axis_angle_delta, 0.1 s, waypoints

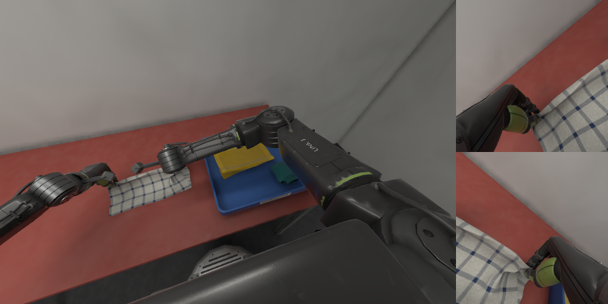R 499 70 70, 7 1 -100, 100 1 7, 0, tips 13 37 124, 19 50 125, 5 52 127, -12 47 121, -28 49 109. L 492 316 71, 7 1 -100, -100 -1 -7, 0, tips 16 -39 125, 22 -52 126, 3 -48 125, -12 -47 122, -27 -49 109. Base. Camera 95 -20 608, 59 -19 -78, -30 -96 0

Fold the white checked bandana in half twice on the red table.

right position: -3.2 -0.1 3.0; rotation: -0.10 0.99 -0.07 0.8; thumb: 0.4 2.1 -0.8; index: 0.0 -1.2 -0.5; middle: 0.0 -0.9 -0.4; little: 0.0 0.0 0.0
left position: -3.2 -0.1 3.0; rotation: -0.09 -0.99 0.05 1.3; thumb: 0.1 -2.1 -0.9; index: -0.2 1.3 -0.5; middle: 0.1 0.6 -0.3; little: 0.0 0.0 0.0
base: -0.1 0.0 0.0
